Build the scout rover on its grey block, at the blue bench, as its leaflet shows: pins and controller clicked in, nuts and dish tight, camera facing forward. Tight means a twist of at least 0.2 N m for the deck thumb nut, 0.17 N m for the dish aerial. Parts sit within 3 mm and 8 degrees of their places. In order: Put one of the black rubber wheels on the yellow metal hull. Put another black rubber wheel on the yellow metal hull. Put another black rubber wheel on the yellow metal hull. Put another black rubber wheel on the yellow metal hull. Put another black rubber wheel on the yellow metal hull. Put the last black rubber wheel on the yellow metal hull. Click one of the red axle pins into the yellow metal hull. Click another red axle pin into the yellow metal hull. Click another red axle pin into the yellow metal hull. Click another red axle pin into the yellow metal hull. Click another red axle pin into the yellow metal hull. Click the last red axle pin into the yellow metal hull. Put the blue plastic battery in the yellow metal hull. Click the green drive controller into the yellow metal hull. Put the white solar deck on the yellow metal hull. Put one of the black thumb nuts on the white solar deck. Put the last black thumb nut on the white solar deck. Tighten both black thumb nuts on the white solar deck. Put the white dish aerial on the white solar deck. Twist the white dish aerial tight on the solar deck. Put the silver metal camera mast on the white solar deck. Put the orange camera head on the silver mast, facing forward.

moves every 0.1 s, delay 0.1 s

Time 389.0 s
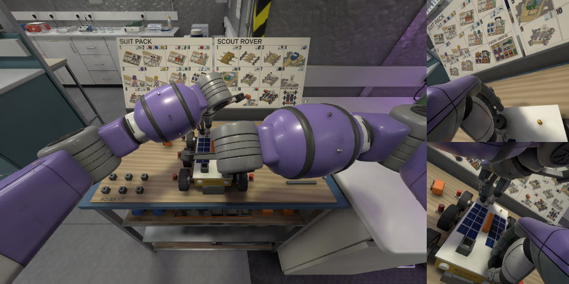C544 R510595314499600499517501599018t515529624i524562625m507562625r490542556e581546293 L492594356501600500550500413032t515476624i524430626m506430625r490460566e441560296 E500545

hold
hold
hold
hold
Rt501508498i499497499m500497499e500495501 Lt500497500i500503500m500502500
R500500501500498500500t500503500i500499500m500499500 L500500500500502500500t500492500i500509500m500508500
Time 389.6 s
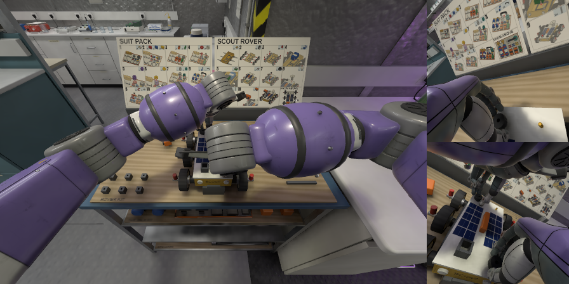C544 R510594314500600500526500597018t515529624i524562625m506562625r490543555e579545293 L492595356500600499557499418032t515476624i524430626m506430625r490460566e443559296 E500545

R500500501500490500500t500499500i500501500m500501500e508491497 L500500500500509500500t500496500i500504500m500503500
R501500500500480500500t500499500m500502500 L500500500500517500500t501494499i500503499m500502499r500500499
R500501500499466500500t500499500i500502500m500503500 L500500500500529500500t501491497i499503498m500503498r500500497
R500501500499452500500t500498500i500503500m500503500e541490477 L500501501500540500500t501489497i499505499m500505499
R501500500500447500500t500496500i500505500m500506500r500499502 L499500501500545499500m500504499r500500497
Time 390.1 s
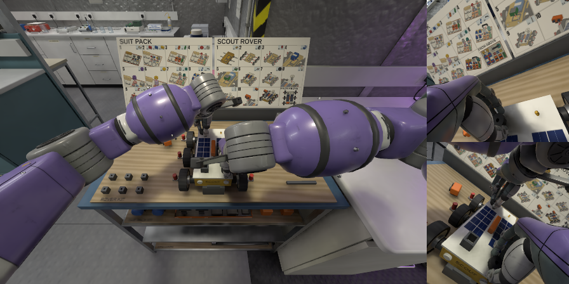C544 R510595314500600499488501599023t515526625i524564625m506564625r490543555e586542290 L492595356500600499527499404019t516470624i523437624m506435624r490460564e436560295 E500545

R501500499500446500500t500496499i500505500r500499505 L498499501500546499500i500503500r500500497
R500501500500449501500t500498500r500499505e524488482 L499500501500543499500i500502499e473494492
R500500500500453501500m501501500r500499505 L499500501500540499500t499490497r500500497
R500499501500456501500t500501500r500499505 L499499502500538499500r500499497
R500499501499457501500r500499505 L499499502500536499500t498490497
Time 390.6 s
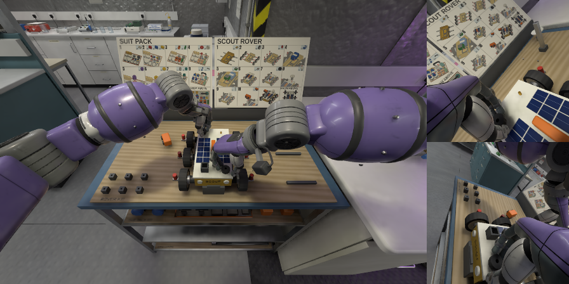C544 R510595313502600500414502552032t515523625i524569625m506570625r490541562e601535280 L492595355499600499452499412018t517470624i523438625m506436624r490460560e421558291 E500545

R500500501499459501500 L499499502500535499500
R499500501499455501500 L499500502500538499500r500499498
R499500501500451501500 L500500502500541499500
R499500500500448501500 L500499502500544499500
R500501500500446500500 L500499502500546499500r500499499
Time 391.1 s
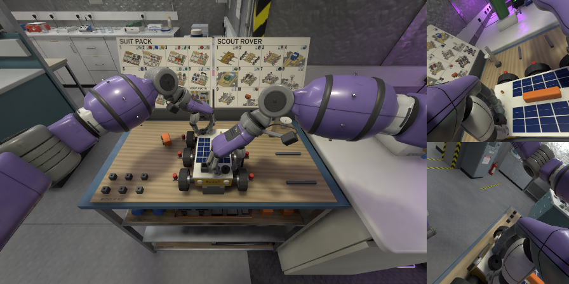C544 R510594314500600501404500472031t515524624i524570625m507570625r490540566e596538285 L492595355499600499407499464018t517470624i524437625m506436624r490458556e423556292 E500545

R500501500500448499500 L501499502500544500500
R500500500500450499500e458501521 L501500502500543500500
R500500501500460499500 L502499502500534500500t497491497
R500500501500479499500 L502499501500518500500
hold
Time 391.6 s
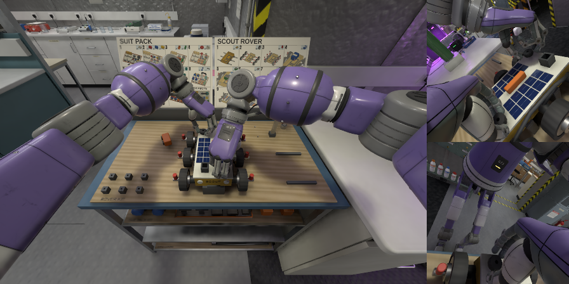C544 R510594314499600500456500410031t515524624i524570625m507570625r490540566e577541295 L492595356500600500406500533018t518469624i524437625m506436624r490457556e444549299 E500545

L501499501500501500500t496492498
hold
hold
L500500500
hold
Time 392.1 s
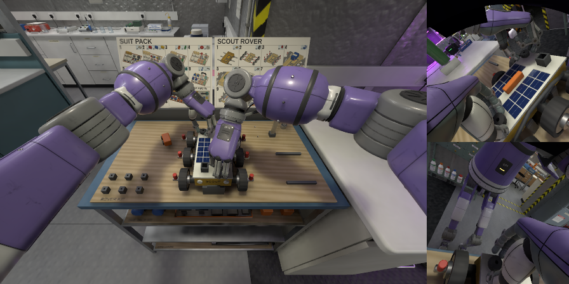C544 R510594314500600501457500409031t515524624i524570625m507570625r490540566e576541295 L492595356500600500406500535018t517469624i524437625m506436624r490457556e447548300 E500545

hold
L501500501
L500500500
hold
hold
Lt498492498i499504499m500505499
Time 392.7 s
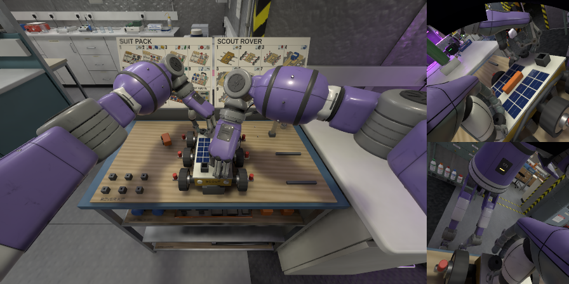C544 R510594314500600501457501410031t515524624i524570625m507570625r490540566e576541295 L491595355500600500406500535018t515469624i524437625m506435624r490457556e446548299 E500545

Rt500502500i500498500m500497500 Lt499493498i500503499m500504499
Rt500507500i500493500m500492500 L501500501t499498500i500501500m500502500
R501501500500501500500t500506500i500494500m500495500 L502500502500499500500t500501500i500499500m500499500
R501500500500507500500t500505499i499498500m500498499r500500499 L502500502500494500500t500501500i500498500
R500500501500516500500t501509498i499497499m499496498r500500497 L502500501500487500500t499501500i500498500m500498500
R500501501500529500500 L501500500500476500500t499501500i500497500m500497500
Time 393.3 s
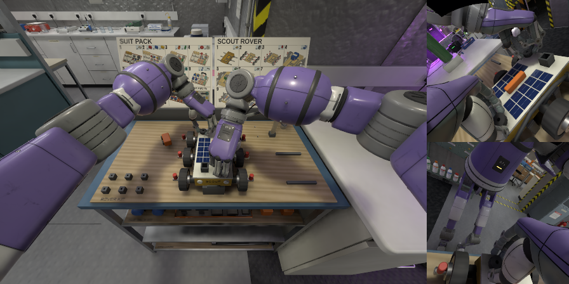C544 R510594314500600501451501413021t515529624i524565625m507565625r490540565e577541295 L492595356500600500404500529022t516471624i524435625m507434625r490457556e445548299 E500545

R500500500500541500500i499496499r500500497e534498484 L500500500500465500500t499502500
R500500499500547501500t501508498i499495499m500495499r500500497 L500500499500460500500t499502499
R500500500500547501500t501509498 L500500499500460500500t500501499
R501500500500548501500t501510498i499494499r500500497e532490479 L500500500500459499500t500501500i500499500r500501502
R500500500500548500500t501510497m500495498r500501497 L500500500500459499500
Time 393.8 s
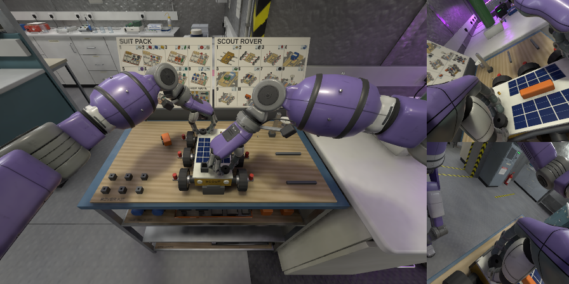C544 R510594314501600500404501471018t515530624i524564625m506563625r490540561e592541287 L492595356499600499406499465027t515474623i524433625m507432625r490457556e427556293 E500545

R500500500500546501500t501510497 L500500500500461499500r500501502
R500500500500542501500 L500500500500464500500t500501500i500499500m500499500r500501504e492499497
R500500500500541501500r500501498e508499493 L501500500500465500500r500501505
R500500500500541500500 L500500500500465500500t500502500i500499500r500501506
R500500501500543500500 L501500500500463500500r500501505
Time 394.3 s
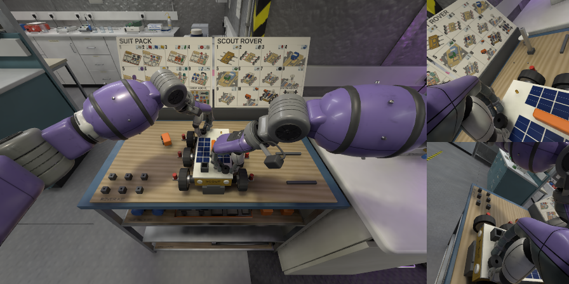C544 R510594313501600500413501549018t514530624i523564625m506563625r490542557e602536280 L492594356500600499449499414029t515475624i524431625m507431625r490459561e420557290 E500545

R500500501500545500500 L500501500500462500500r500500503
R500500501500548500500 L501500500500460500500r500500502
R500500501500549500500e469509522 L500501500500458500500
R500500501501548500500 L500500501500459501500
R500500501501549499500e456508525 L500500500499459501500e536498510
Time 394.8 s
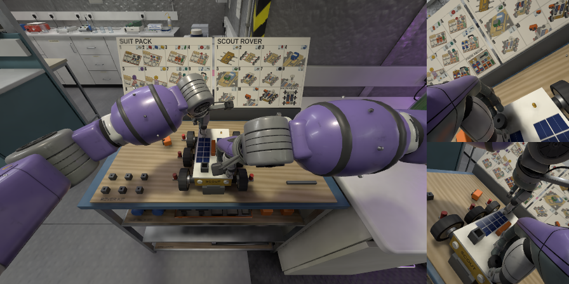C544 R510594313500600499477501597018t515530624i523563625m506563625r490542556e594541286 L492595356501600500519500402030t515476624i524431625m507431625r490460566e430559293 E500545

R500500501500543499500e459502521 L501500500499464501500
R500500501500525499500 L500501500500479501500
R500499501500509499500 L500501499500492501500
L500500499
L501500500
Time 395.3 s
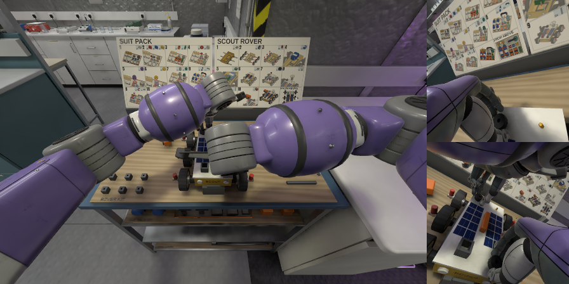C544 R510594313500600500526500597018t514529624i523563625m506562625r490542556e579543294 L492595356500600500557500418031t515476624i524431625m507431625r490460566e442559296 E500545

hold
R500500501t502508498i500497499m500498499r500501500 Lt500497500i500502500m500503500
Rt500502500i500499500m500499500r500501500 L500500500500501500500t500492500i500508500m500509500
R500500501500497500500t500499500i500501500m500501500r500499500 L500500500500503500500t500499500i500501500m499500500
R500500501500488500500t500499500i500502500m500502500r500499500 L500500500500510500500t500495499i499501500m500501499r500500499
R501501501499477500500t500499500i500503500m500503500 L500501500499519500500t501491498i499502499m500503498r500500497
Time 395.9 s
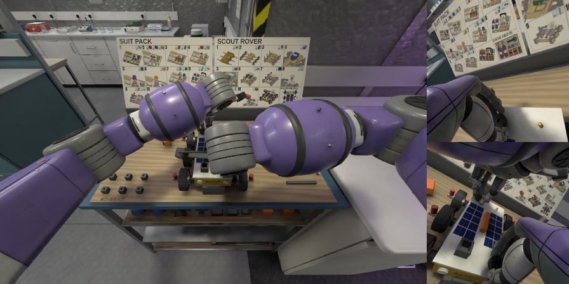C544 R510594314500600500524500597020t514528624i523563625m506563625r490543556e579543294 L492594356500600500555500417022t515472624i524436625m506435625r490460566e442559296 E500545

R501501500499463500500t500498500i500503500m500503500e534489483 L500500501500532500500t501489497i499505499m500506498
R500500500500451500500t500496500i500504500m500504500 L499500501500542499500m500504499r500500497
R500500500500446500500 L499500501500546499500r500500497
R500500499500446500500t500499500i500503500m500503500r500499503e533489476 L499500501500546499500t499491498e468495491
R500500500499452501500t501500500r500499505e522483484 L499500501500541499500r500500497
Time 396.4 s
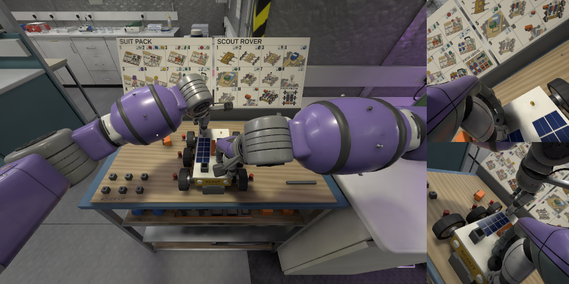C544 R510595314502600499456501590029t514524624i523568625m506568625r490542556e596539285 L492595356500600499498499400018t517470623i523437624m506436624r490460562e428559293 E500545

R501500501499455501500r500499505 L499499501500538499500i500501500r500500497
R501499501500458501500m500501500r500499506 L499500502500536499500
R500499501500460501500r500499505 L499500502500534499500r500499498
R499500502499461501500 L499500502500534499500r500499498
R499500502499458501500e487521510 L500500502500536499500t498491498
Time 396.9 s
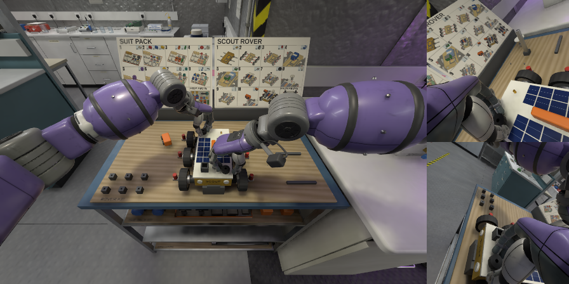C544 R510595314502600501404501529031t515524624i523570625m506570625r490540564e601533281 L492595356499600499435499424019t517470624i523437625m506436624r490460558e420557290 E500545

R500501500499452501500 L500500502500541500500r500499499
R500501500500447500500 L500500502500544500500i500502499
R499500500500445500500 L500500502500547499500r499498499
R499500500500449500500r500500501 L500500502500544499500t497491497
R500500501500453500500e461500520 L501500502500540499500
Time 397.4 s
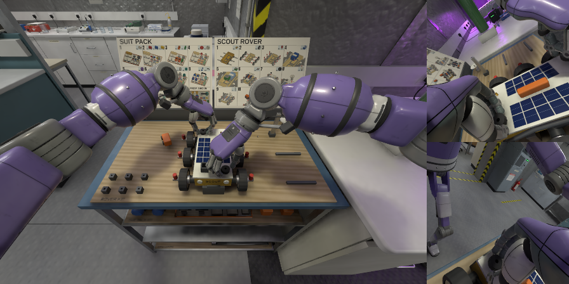C544 R510595314500600501417500445031t515524624i523570625m506570625r490540565e589542289 L492595356499600499401499489018t517470624i523437624m506436624r490458556e430554295 E500545

R501500501500460499500 L502500501500534500500
R501500501500478499500 L502499501500520500500
hold
R501501500501499499500 Lt496492498m500504499
hold
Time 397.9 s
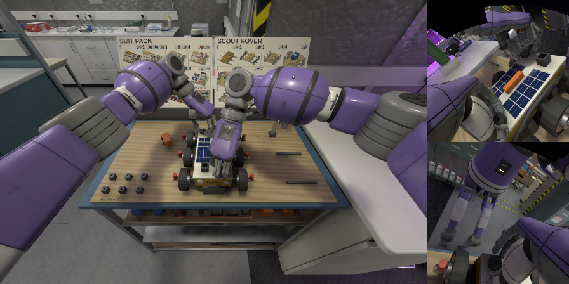C544 R510594314499600500457499410031t515524624i523570625m506570625r490540566e576542295 L492594356500600499406500535018t517469623i524436624m507436624r489457556e447547300 E500545

R500500501
L500500500
hold
hold
L501500501
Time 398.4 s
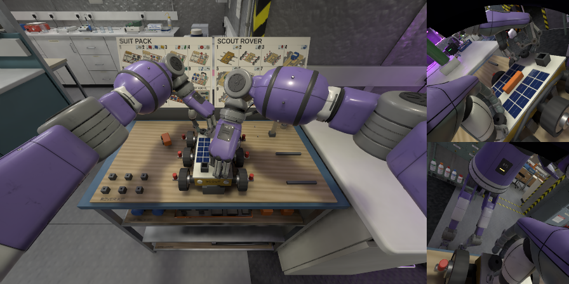C544 R510594314500600501458500409031t515524624i523570625m506570625r490540566e576542295 L491594356500600500406500535018t516469624i524436624m507435625r489457556e447547300 E500545

L500500500
hold
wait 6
Rt500501500i500499500 Lt499493498
Rt500506500i500494500m500495500 L501500501t499497499i500501500m500502499
R500500500500502500500t500511500i500489500m500489500 L503500501500499500500t500501500i500499500m500499500
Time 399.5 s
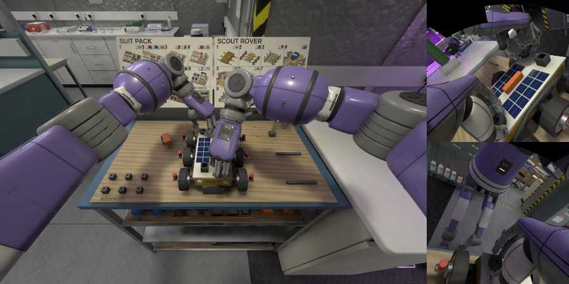C544 R510594314500600501458500409031t515524624i523570625m506570625r490540566e576542295 L491594356500600500406500535018t515469624i524436624m507435625r489457556e446548300 E500545

R500500500500508500500t501504500i500498500m500499500r500500499 L503500501500493500500
R500501500500517500500i500499500m501500500r500501500 L502500501500485500500t499501500i500498500m500498500
R500501500500531500500t501504499i500498499m500499499r500500499 L500500501500474500500t499501500i500497500m500497500
R500500500500542500500t501508498i499494499m500495499r500500498e534498484 L500501500500465500500
R501500500500546500500t501510497i499493498m499494498r500500497 L500500499501461500500t499501499i500499500
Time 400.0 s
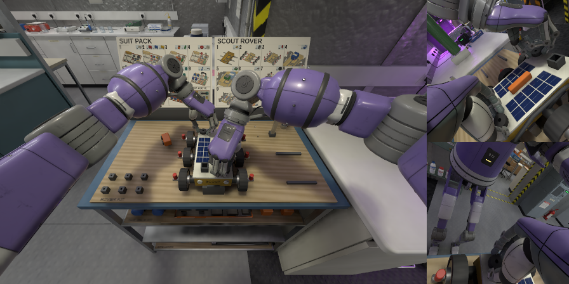C544 R510594314500600501436501424021t515529625i524565626m507566625r490540566e582543292 L492594356499600499401499514024t516472624i524434624m507433625r489457556e438552298 E500545

R501500500500547501500t501511497r500500497 L500500499500459500500
R500500501500548501500t501510497r500500497e532490479 L500500500500458499500
R500499501500547501500r500500497 L501500500500460499500
R500499501500545501500r500500497 L500500500500462499500t500499500
R500499500500543501500i498493498r500500497 L500501500500464499500e493499497
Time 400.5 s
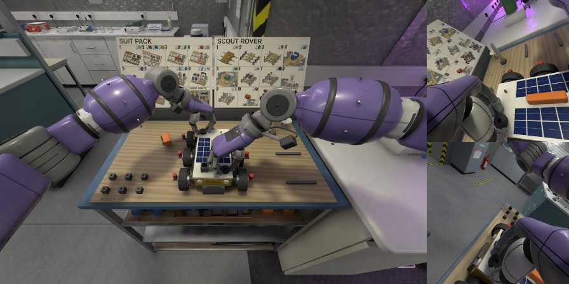C544 R510595314501600500400501499018t515531624i524564625m506563625r490540561e598538283 L492594356499600500418499443027t515474623i524433624m507432625r489457556e422557291 E500545

R500499500500542500500e507500494 L500501500500464500500t500501500r500501502
R500500501500542500500r500501497 L500500500500464500500
R500500501500543500500 L501500500500463500500t500501500
R500499501501546500500 L501500500500461500500
R500499501501548500500r500501499 L500500500500460500500t500501501i500499501m500499501r500501504
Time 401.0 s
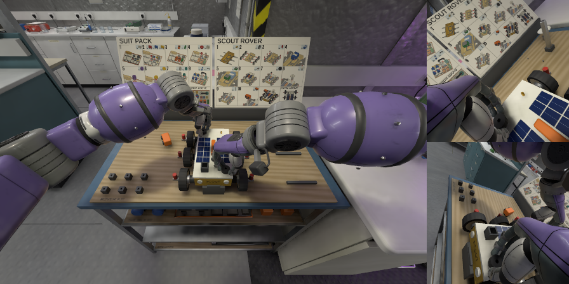C544 R510594313501600499428501569018t515531624i524563625m506563625r490541557e601539280 L492594356500600500470500405027t515474623i524433624m507432625r489458557e422558291 E500545

R500499502501549500500e467508523 L500501500499459501500i500498501r500501505
R500499502500549500500 L500501500499458501500t500501501r501502506
R500499502500548500500m501497499r499501499e457507523 L500500500500459501500i500498500r501501505e537498509
R500499501500539500500e463501518 L501500500500467501500i500499500
R500499501501521499500 L501500500499482501500r500500502
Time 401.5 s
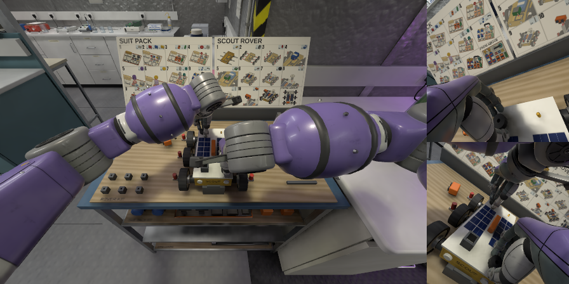C544 R510594313500600499499501600018t515530624i524563625m506563624r490542556e584544291 L492594356501600500536499407030t515476624i524431625m507431626r490459563e438559295 E500545

L500501499
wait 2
R501499501
hold
Rt501506498i500497499m500499499 Lt500495500i500505500m499506500
R501500501499499500500t500501500i500499500m500499500 L501500501500501500500t500489500i500511500
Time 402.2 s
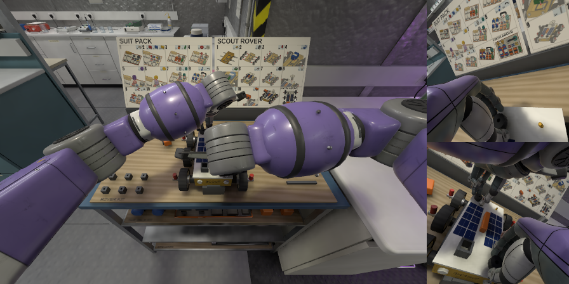C544 R510594313500600500526500596018t514530624i524563625m507563625r489543555e579544294 L492594356500600499557499418030t515476624i524430625m507431626r490460566e443559296 E500545

R501500501499495500500t500499500i500501500m500501500 L501500501500504500500t500495500i500508500m500506500
R500500501500487500500t500499500i499502500m500502500 L500500500500511500500t500501500i500506500m500506500
R500500500500474500500t500499500i500503500m500503500 L499501500500522500500t501496499i500501500m500502499
R500500500499459500500t500498500i500503500m500503500e536488482 L500501500500535499500t501490498i499502499m500503498r500500498
R501500499499449500500t500497500i500505500m500504500r500499503 L500500500500543499500t500485496i499504498m500503498r500500497e462497491
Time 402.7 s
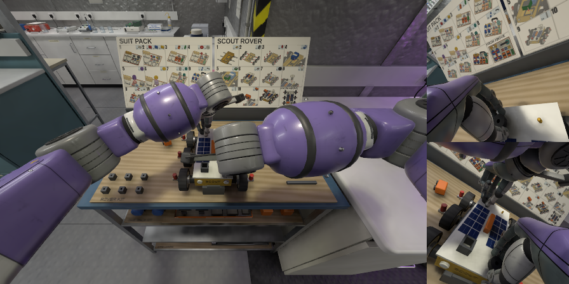C544 R510594314500600500513500599023t515527624i523564625m507564625r489543555e584543291 L492594356500600499547500412020t515473625i524439626m506437626r490460566e438559295 E500545

R501500499500445500500t500497500m500504501r501497506 L499500500500546500500m500504498
R500500500500448501500r501497507 L499500501500544500500r500500497
R500501500499452501500t500499500r501499506e520483485 L499500501500540499500m500505498r500500497
R500500500499456501500t500501500r500500505 L499500501500537499500
R500499501500459501500t500501500 L499499502500535499500t498488496r500500497
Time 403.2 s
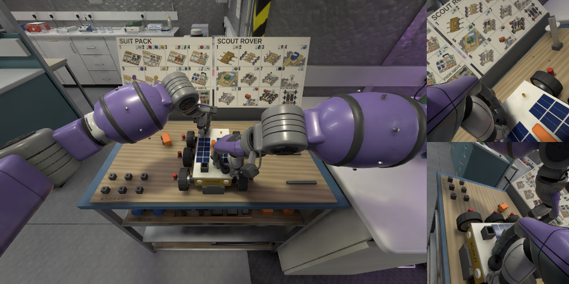C544 R510595313502600500424502566031t515523625i523569625m507569626r490540562e600536281 L492595356499600499465499406018t516470625i524439625m506437625r490460561e422558291 E500545

R500500502500460501500 L499499502500535499500
R500500502499458501500r500500501e492513507 L499500502500536499500
R500500501499454501500e485525511 L499500502500539499500t498488497r500499498
R500500500500450501500 L500499502500542499500
R499500500500448500500 L500499502500544499500
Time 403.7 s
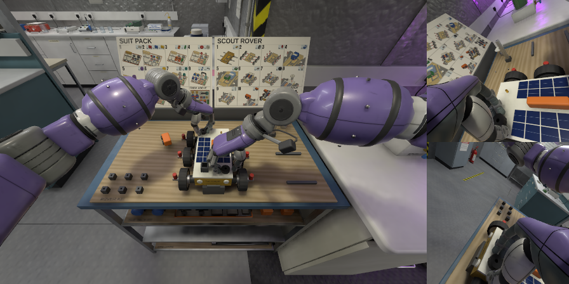C544 R510594314501600500400501503030t515524625i523569625m507569626r490540566e598538283 L492595356499600500419499441018t516470624i524439625m506437625r490460559e421556291 E500545

R499501500500446500500 L500500502500546500500r500499499
R499501501500449500500e459503523 L500500503500543500500
R500501501500452499500 L501499502500541500500
R501500501500465499500 L501499502500530500500t496488497r500499499
R500500501500483499500 L501499501500515500500
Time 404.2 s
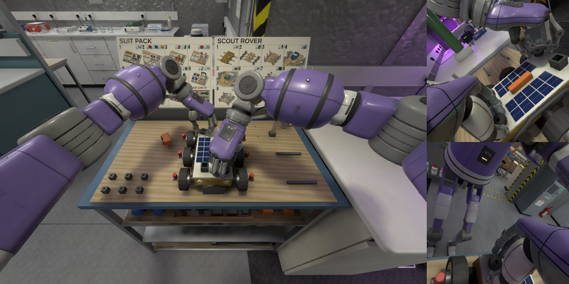C544 R510594314499600501438500422030t515524625i523569625m507569626r490540566e579543294 L492595356500600500401500516018t517470624i524438625m506437625r490458557e441550299 E500545

hold
hold
hold
L500500500
hold
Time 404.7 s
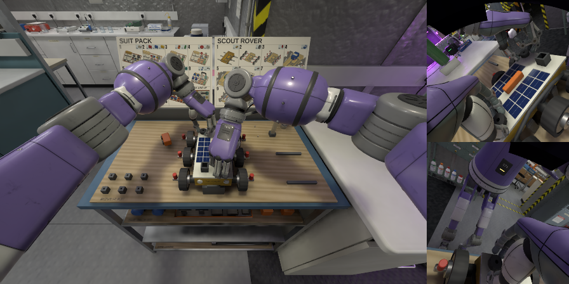C544 R510594314500600500458500409030t515524625i523569625m507569626r490540566e576543295 L492594356500600500406500535018t516469625i524438625m507436625r490457556e447548300 E500545

hold
L501500501
L500500500
hold
hold
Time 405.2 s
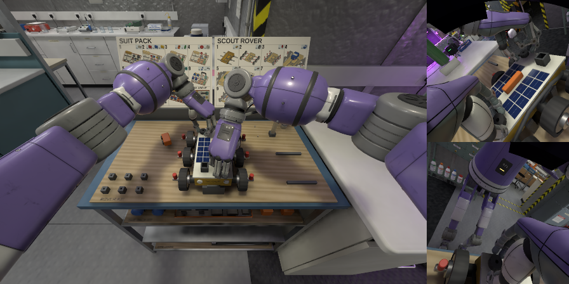C544 R510594314500600500458500409030t515524625i523569625m507569626r490540566e575543295 L491594355500600500407500536018t515469624i524438625m506436625r490457556e446548299 E500545

hold
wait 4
Rt500503500i500498500m500497500 L501500501t498492497m500505498
R500500500500502500500t500508500i500492500m500494500 L503500502500499500500t499497499i500502499m500502499
R501500500500508500500t500505500i500490500 L503500503500493500500t500501500i500499500m500499500
R501500500500517500500t500505500i500495500m500494500 L502500502500485500500i500498500m500498500
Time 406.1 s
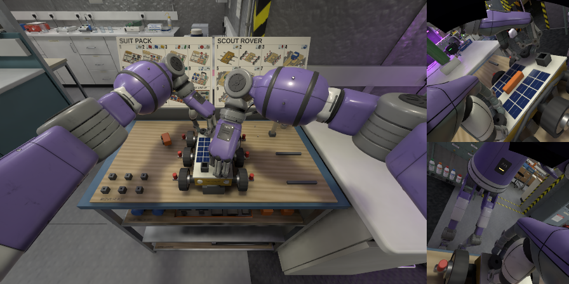C544 R510594314500600500455500411022t515528625i524565626m507566626r490540566e576543295 L492594356499600500406500534019t515471624i524438625m507436625r490457556e446548300 E500545

R501500500500530500500t500501500 L501500501500474500500t499501500i500498500m500497500
R500501501500541500500t502506499i500497499m500498499r500500499e534499484 L500500500500465500500t499501500i500498500m500497500
R501501501500547500500t503510497i499495498m499496497r500500497 L500500500500460500500t499504500i500495500m500495500r500500501
R501500501500549500500t503513496i499493498m499495497 L500500499500459499500t500505499i499494500m500497500r500502505
R501500500500550501500r500500497e533491478 L500500500500459499500t500504499i499496500r500501505e470504487
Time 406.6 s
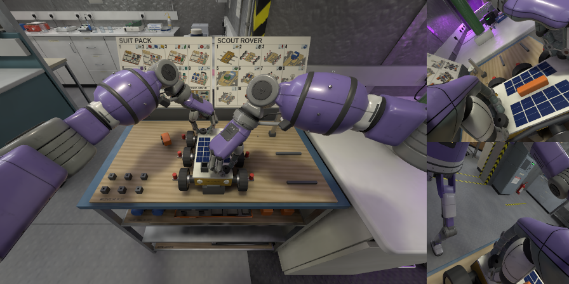C544 R510594314501600500410501456018t514530624i524564626m506563625r490540564e589542289 L492594356499600500402499478028t515474625i524433625m507431625r490457556e430555295 E500545

R500500500500548501500t502510497r500500497 L500500500500459499500t500501500r500501505
R500499500501545501500 L500500500500461500500r500501505
R500500500501543501500r500500497 L500501499500464500500r500501505
R500500500500542501500 L500500500500464500500
R500499500500542500500t502511497r500501497 L500500501500463499500
